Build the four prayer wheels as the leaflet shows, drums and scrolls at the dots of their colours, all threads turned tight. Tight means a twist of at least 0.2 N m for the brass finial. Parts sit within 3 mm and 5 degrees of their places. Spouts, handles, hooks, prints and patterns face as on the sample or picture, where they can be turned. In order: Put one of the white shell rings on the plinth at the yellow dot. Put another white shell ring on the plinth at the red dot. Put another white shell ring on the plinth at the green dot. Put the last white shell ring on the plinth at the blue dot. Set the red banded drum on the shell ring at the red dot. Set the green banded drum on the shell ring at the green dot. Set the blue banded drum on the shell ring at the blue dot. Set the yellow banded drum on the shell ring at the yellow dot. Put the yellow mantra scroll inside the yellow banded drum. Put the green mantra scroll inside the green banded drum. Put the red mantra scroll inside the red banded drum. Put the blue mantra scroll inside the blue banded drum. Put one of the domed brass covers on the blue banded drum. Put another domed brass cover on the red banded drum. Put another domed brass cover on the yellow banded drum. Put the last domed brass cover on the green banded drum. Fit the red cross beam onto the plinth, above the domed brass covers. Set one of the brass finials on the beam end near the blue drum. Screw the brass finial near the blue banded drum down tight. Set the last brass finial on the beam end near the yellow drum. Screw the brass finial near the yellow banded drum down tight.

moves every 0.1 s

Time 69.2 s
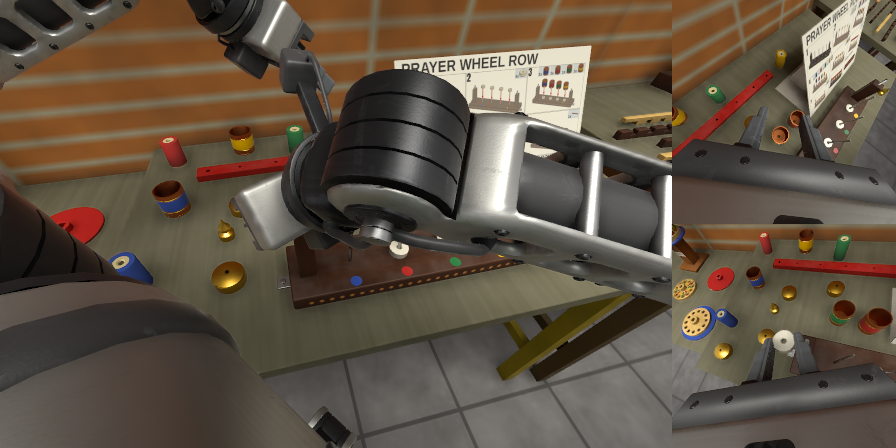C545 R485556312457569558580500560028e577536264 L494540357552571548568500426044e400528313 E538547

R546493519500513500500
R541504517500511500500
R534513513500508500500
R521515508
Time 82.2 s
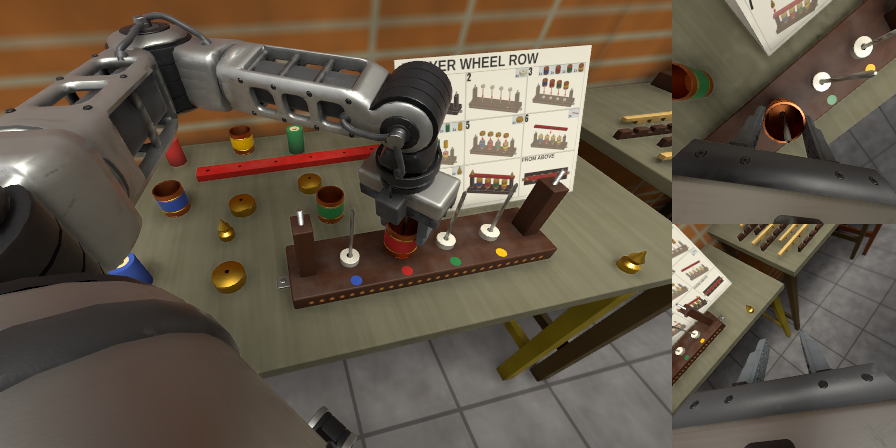C545 R626539252535571561587500450044e603527151 L527582325517597520577500436054e450530340 E538547

hold
L500500500
hold
L500498500
L500493500
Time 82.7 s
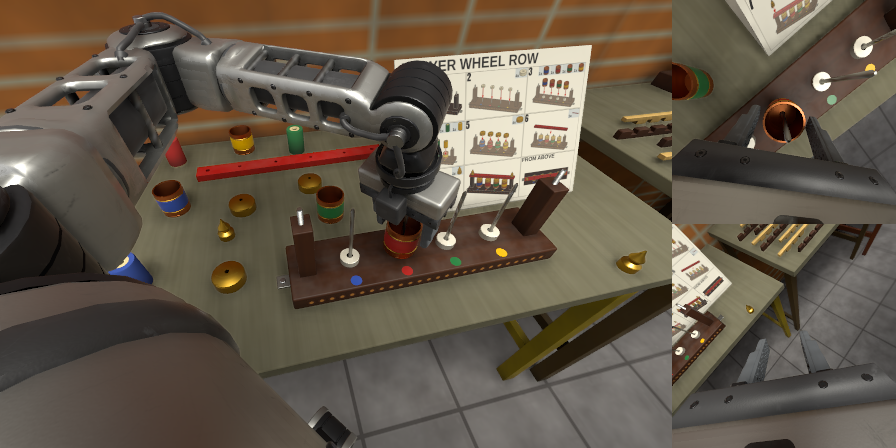C545 R626539252535571561587500450044e603527151 L527582325517597520577500436065e450530340 E538547

L501486501
L501480503
L501478507
L497478520500502500500
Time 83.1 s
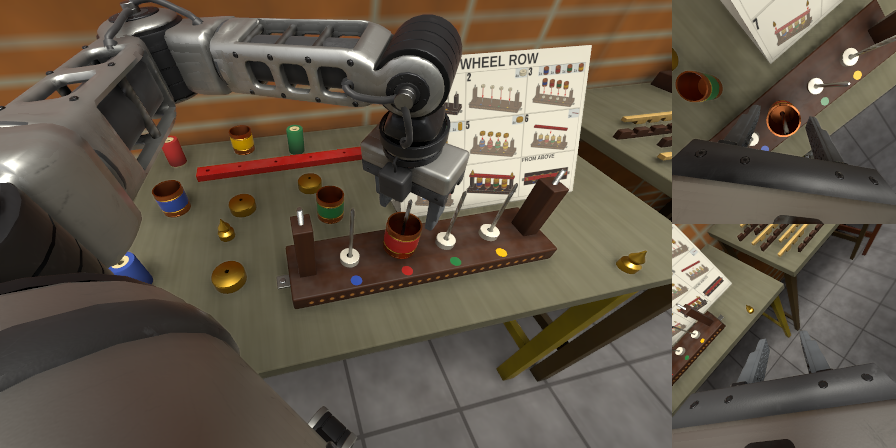C545 R626539252535571561587500450044e603527151 L527573327517597520576500435065e450527340 E538547

L490480533500503501504
L479489541500504500500
L471500542500505500500
L465510539500505500500
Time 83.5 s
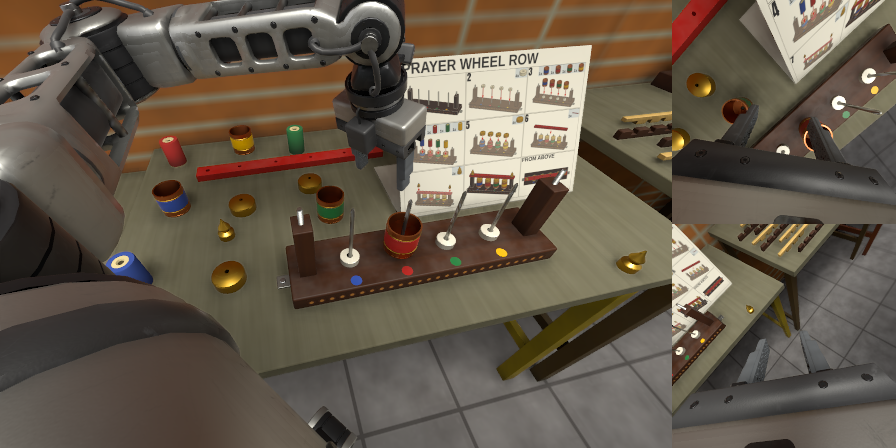C545 R625539252535571561587500450044e604527151 L517570345518597518572500430069e438526338 E538547

L462516534500505500500
L461522524500504500500
L464524513501504500500
L475519504
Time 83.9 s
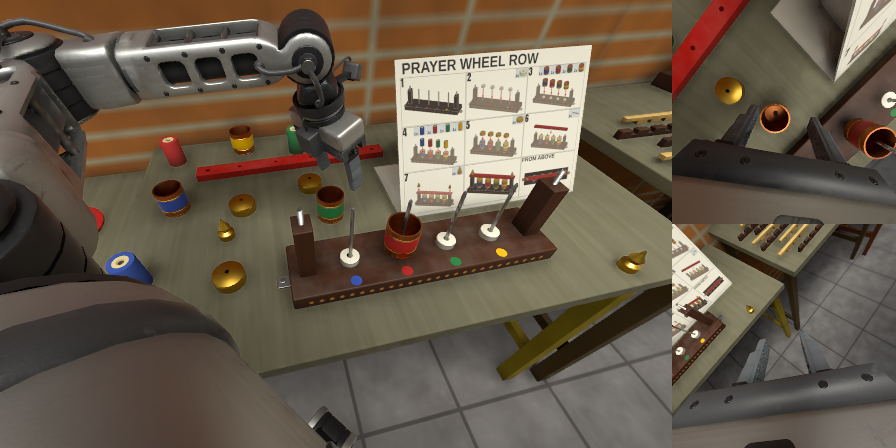C545 R626539252535571561587500450044e603527151 L501580354519597517567500426069e421530331 E538547

L486512499
L494506498
L497503499
hold
